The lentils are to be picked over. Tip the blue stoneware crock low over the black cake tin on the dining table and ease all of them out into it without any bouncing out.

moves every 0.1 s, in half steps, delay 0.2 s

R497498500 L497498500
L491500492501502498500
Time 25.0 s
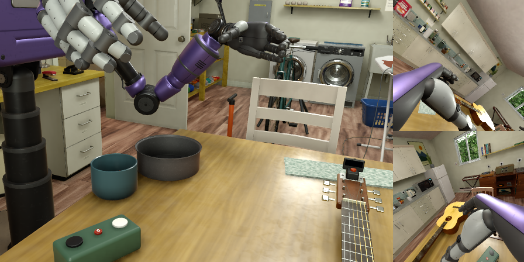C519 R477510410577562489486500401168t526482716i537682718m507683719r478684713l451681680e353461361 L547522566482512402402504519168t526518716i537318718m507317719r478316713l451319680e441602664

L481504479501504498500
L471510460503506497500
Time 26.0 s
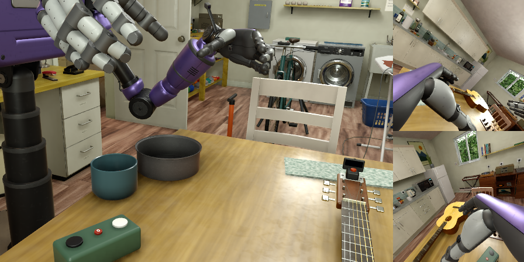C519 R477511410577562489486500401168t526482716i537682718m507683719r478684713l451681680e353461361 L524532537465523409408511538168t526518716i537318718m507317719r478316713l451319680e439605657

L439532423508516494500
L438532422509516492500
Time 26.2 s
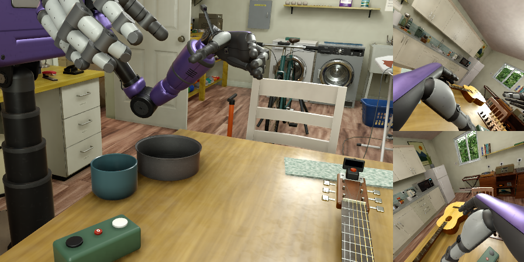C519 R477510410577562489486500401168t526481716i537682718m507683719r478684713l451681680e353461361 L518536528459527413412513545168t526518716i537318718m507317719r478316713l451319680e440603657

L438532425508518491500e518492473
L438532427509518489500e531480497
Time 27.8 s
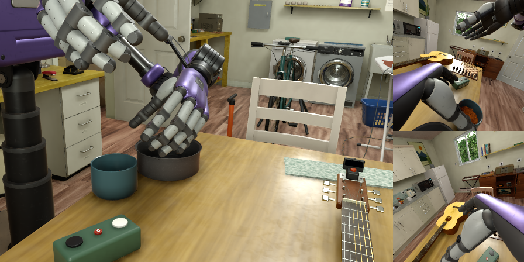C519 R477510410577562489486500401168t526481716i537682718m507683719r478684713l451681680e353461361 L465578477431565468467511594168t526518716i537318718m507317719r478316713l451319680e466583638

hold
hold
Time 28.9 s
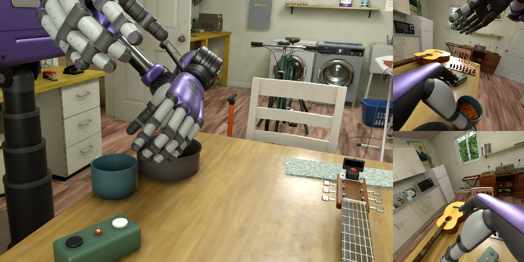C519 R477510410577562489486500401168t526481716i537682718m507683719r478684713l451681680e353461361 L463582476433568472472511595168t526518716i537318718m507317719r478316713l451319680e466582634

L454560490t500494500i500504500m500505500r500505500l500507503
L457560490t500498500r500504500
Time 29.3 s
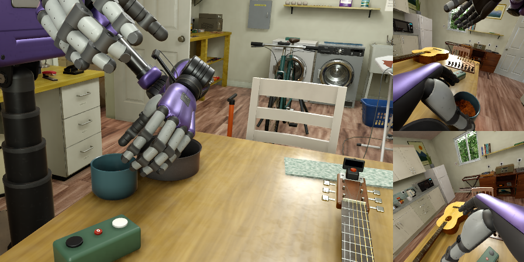C519 R477510410577562489486500401168t526481716i537682718m507683719r478684713l451681680e353461361 L456591474433569473472510595153t527508718i537330720m507329719r478328713l451329685e461587635

L474530494t500495501i500501500m500501500
L481522497t500501500i500501500m500502500
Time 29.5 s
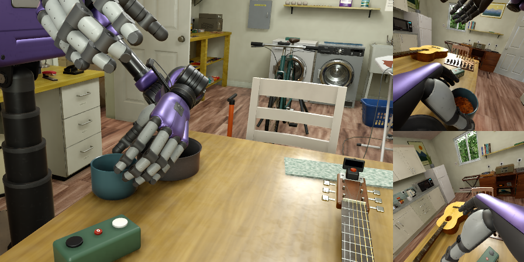C519 R477510410577562489486500401168t526481716i537682718m507683719r478684713l451681680e353461361 L451599473432568473472510595149t527505718i537330720m507329719r478330713l451330685e457591635

L488514498t500497500
L493506499t500502499
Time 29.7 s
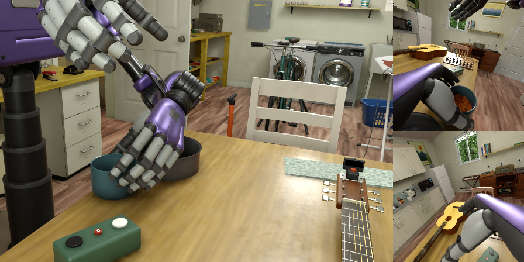C519 R477510410577562489486500401168t526481716i537682718m507683719r478684713l451681680e353461361 L448602472432568473472510595146t527503718i537331720m507330719r478330713l451330685e455593635

Lt500498500
Lt500502500l501503502
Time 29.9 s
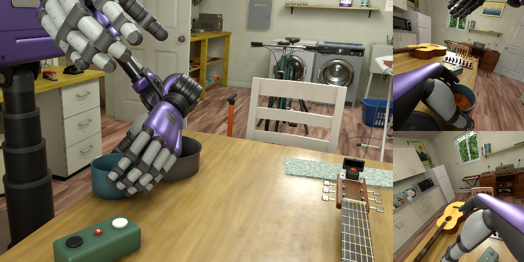C519 R477510410577562489486500401168t526481716i537682718m507683719r478684713l451681680e353461361 L448603472432568472472511595146t527503718i537332720m507331719r478330713l451330685e455593635

hold
Lt500497500i500503500m500504500r500504500l501520506
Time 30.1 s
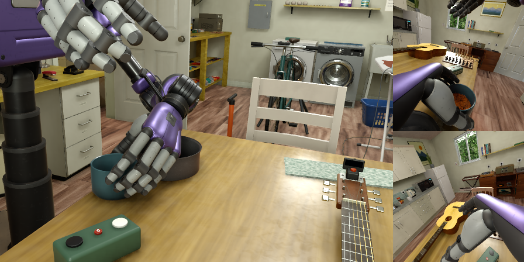C519 R477510410577562489486500401168t526481716i537682718m507683719r478684713l451681680e353461361 L447603472432568472472511595145t527503718i537332720m507331719r478330713l451330685e455593635

Lt500489500i500510500m500512500r500512500l500508503
Li500510500m500512500r500512500l500510502
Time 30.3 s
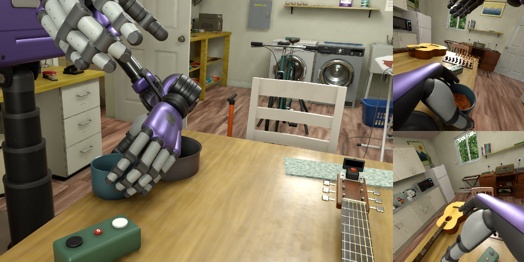C519 R477510410577562489486500401168t526481716i537682718m507683719r478684713l451681680e353461361 L447603472432568472472511595146t527504718i537332720m507331719r478330713l452333687e455593636

Lt499490500i500510500m500512500r500512500l499499499
Lt499502500i500510500m500512500r500512500l499499499
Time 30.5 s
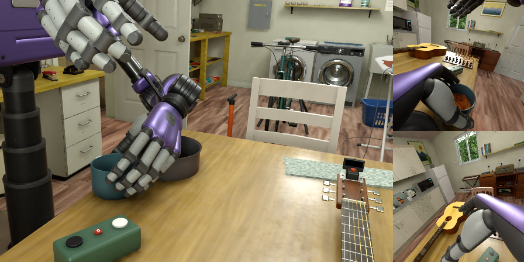C519 R477510410577562489486500401168t526481716i537682718m507683719r478684713l451681680e353461361 L447603472432568472472510595131t527496718i537339720m507339719r478339713l453348692e455593635

Li500510500m500511500r500511500l498495498
Lt500502500i500499500m499500500r500504500l498494497
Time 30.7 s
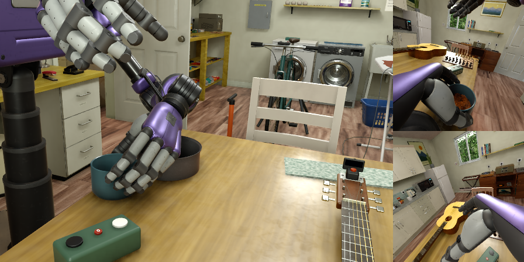C519 R477510410577562489486500401168t526481716i537682718m507683719r478684713l451681680e353461361 L447603472432568472472510595121t526493718i537345720m507346719r478345713l454353694e455593636

Lt501490500i500499500m500499500
Lt501479500i500504500m500501499
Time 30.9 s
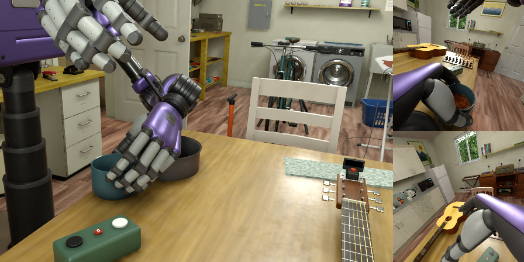C519 R477510410577562489486500401168t526481716i537682718m507683719r478684713l451681680e353461361 L448603472432568472472510595119t526496718i537351720m507352719r478353713l453353694e455593635

Lt501473500i500511500m500505500r500499500
Lt501477500m500508499
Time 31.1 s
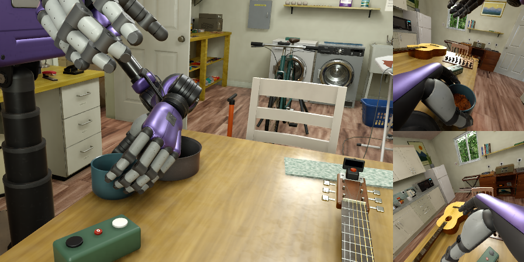C519 R477510410577562489487500401168t526481716i537682718m507683719r478684713l451681680e353461361 L447603472432568473472510595119t526494718i537348720m507350719r478352713l452349692e455593635

Lt501476499i500514500m500511499r500502500l500503500
hold
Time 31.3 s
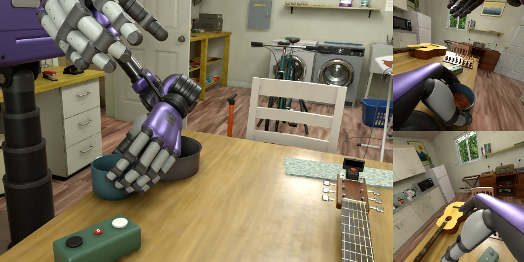C519 R477510410577562489486500401168t526481716i537682718m507683719r478684713l451681680e353461361 L447604472432568472472511595115t526489718i537348720m507348719r478352713l452348691e455593636

hold
L499486502r500501500
L499472502
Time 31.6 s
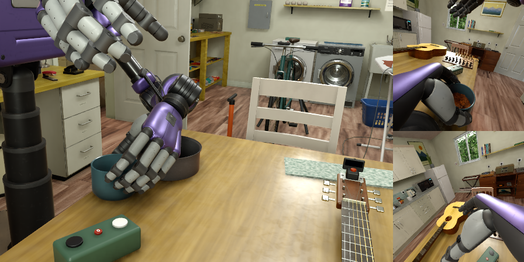C519 R477510410577562489486500401168t526481716i537682718m507683719r478684713l451681680e353461361 L447604472432568473472510595114t526489718i537349720m507349719r478353713l452351691e455593635

L500452503500498500500
L503434505
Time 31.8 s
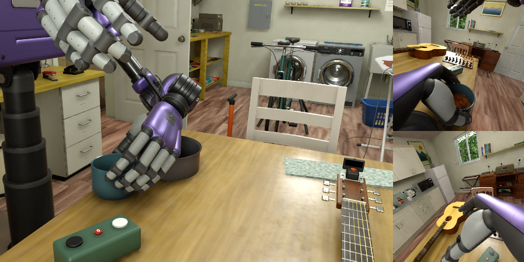C519 R477511410577562489486500401168t526481716i537682718m507683719r478684713l451681680e353461361 L447602472432568472472510595114t525489718i537349720m507349719r478354713l452351691e455593635

L511418512498496499500
L519412518498494499500
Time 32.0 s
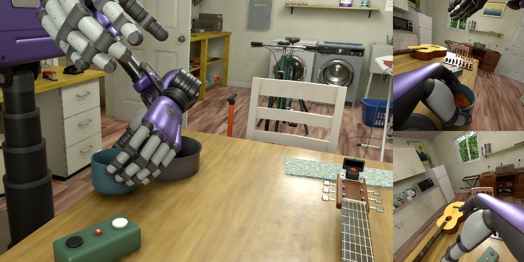C519 R477510410577562489487500401168t526481716i537682718m507683719r478684713l451681680e353461361 L448597472432568472471510595114t525489718i537349720m507349719r478354713l452351691e456592635

L533420535500490500500
L549432554500484500500
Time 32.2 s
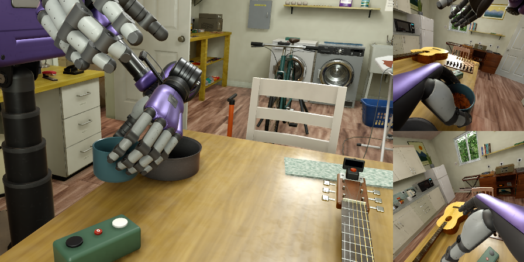C519 R477510410577562489487500401168t526481716i537682718m507683719r478684713l451681680e353461361 L450586474434568469468511594114t525490718i537349720m507349719r478354713l452351691e460588637

L564460570500478500500
L572484579501474498500
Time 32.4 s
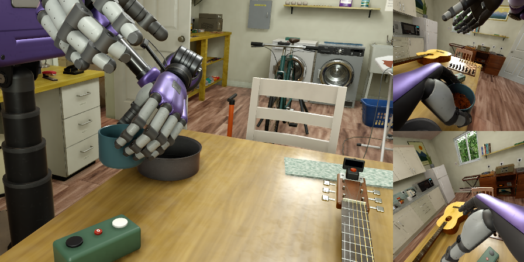C519 R477510410577562489487500401168t526482716i537682718m507683719r478684713l451681680e353461361 L454580477436569466463511592114t525490718i537349720m507349719r478354713l452351691e461587638

L572494582501474493500
L571488578503476487500t503475500i499512500
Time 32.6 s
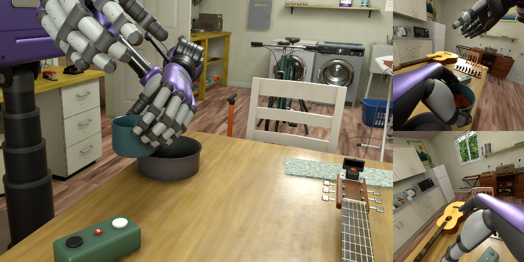C519 R477510410577562490487500401168t526481716i537682718m507683719r478684713l451681680e353461361 L461577485440570460454511588114t525490718i537349720m507349719r478354713l452351691e462586646

L563484574507478480500
L560482569511480475500
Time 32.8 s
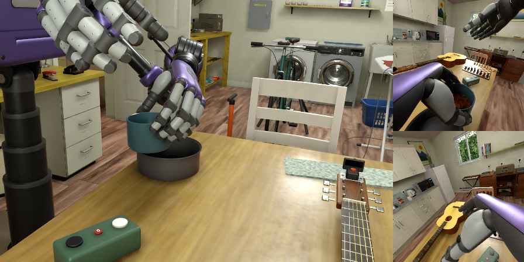C519 R477511410577562490487500401168t526482716i537682718m507683719r478684713l451681680e353461361 L470576493448571453445514582114t525490718i537349720m507349719r478354713l452351691e461587657

L554484563513480472500
L549484560513482472500
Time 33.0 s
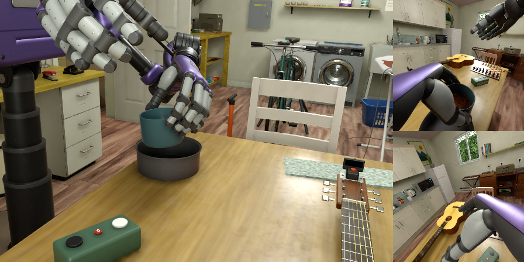C519 R477510410577562489487500401168t526481716i537682718m507683719r478684713l451681680e353461361 L480575503462578450437518575114t526490718i536349720m506349719r478354713l452351691e461585668

L543488554516484472500
L540490549519484471500
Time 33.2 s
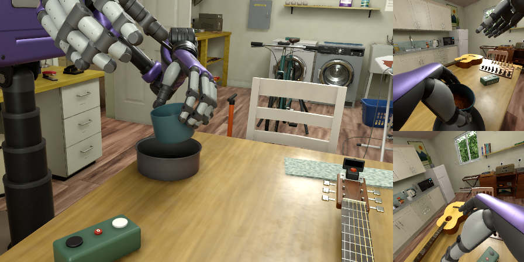C519 R477510410577562489487500401168t526482716i537682718m507683719r478684713l451681680e353461361 L485574507472582450433521571114t526490718i536349720m506349719r478354713l452351691e461584671

L536490544519484471500
L533492541520486473500
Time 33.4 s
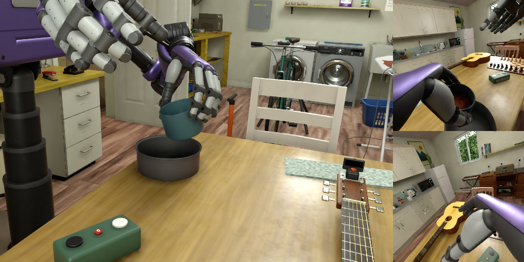C519 R477510410577562489487500401168t526481716i537682718m507683719r478684713l451681680e353461361 L490573513484586452430524567114t526490718i536349720m506349719r478354713l452351691e462582675

L529494537522488474500
L522496529519490477500
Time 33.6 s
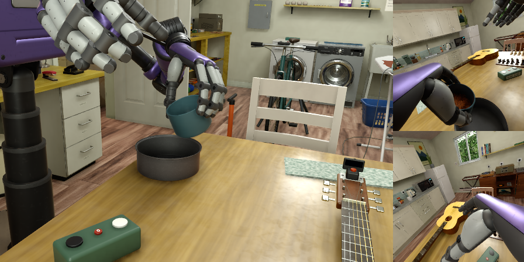C519 R477510410577562489487500401168t526481716i537682718m507683719r478684713l451681680e353461361 L496573520500591458428529563114t527490718i536349720m506350719r478354713l452351691e464580676

L516496521515492482500
L511496515513496487500
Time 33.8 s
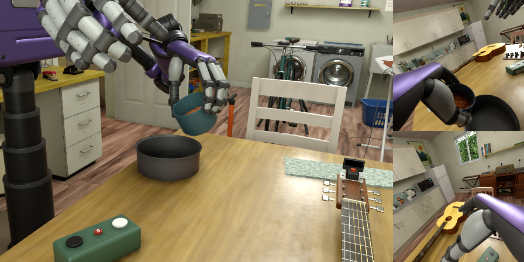C519 R477510410577562489486500401168t526481716i537682718m507683719r478684713l451681680e353461361 L499572523508592463427531561114t527490718i536349720m506350719r478354713l452351691e465579676

L506496508
hold
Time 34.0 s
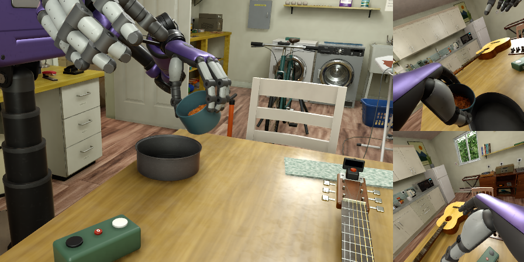C519 R477510410577562489486500401168t526481716i537682718m507683719r478684713l451681680e353461361 L501572525515593468427533560114t527490718i536349720m506350719r478354713l452351691e467577675

Lt500475499
hold
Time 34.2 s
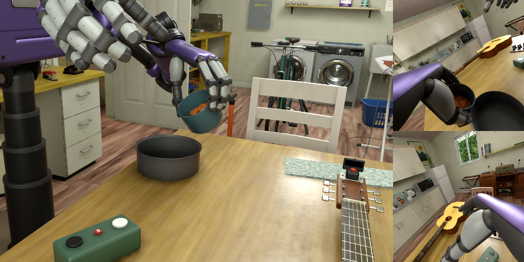C519 R477510410577562489486500401168t526481716i537682718m507683719r478684713l451681680e353461361 L502573525515594469427532561114t528490718i536349720m506350719r478354713l452351691e467576675

L496494502501500498500
hold
